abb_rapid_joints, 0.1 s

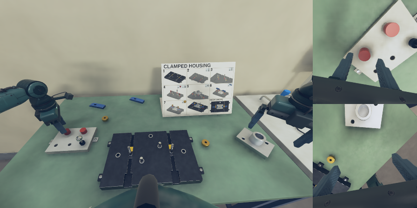R joints 93 92 -81 124 -84 99 -109, 322 -397 187, 1 0 -100, -63 -78 -1, 110. L joints 76 63 -81 84 84 -86 -39, 489 413 70, -1 0 -100, -85 -52 1, 50. Torso joints 424. Base. Head -3 40. Camera 114 -5 502, 77 -4 -64, -6 -100 0
T_ROB_R: MoveAbsJ [93.0,91.8,-81.5,123.6,-83.7,99.1,-108.6], vmax, fine, tool0;
T_ROB_R: g_MoveTo 110.0;
T_ROB_L: MoveAbsJ [75.8,63.2,-81.1,83.5,84.4,-86.0,-38.7], vmax, fine, tool0;
T_ROB_L: g_MoveTo 49.6;
Set_torso [424.3];
Set_base [0.0,0.0,0.0];
Set_head [-3.3,39.9];

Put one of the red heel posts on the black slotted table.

T_ROB_L: MoveAbsJ [75.4,63.2,-81.2,83.5,84.0,-85.4,-38.7], vmax, fine, tool0;
Set_base [-0.2,0.1,0.0];
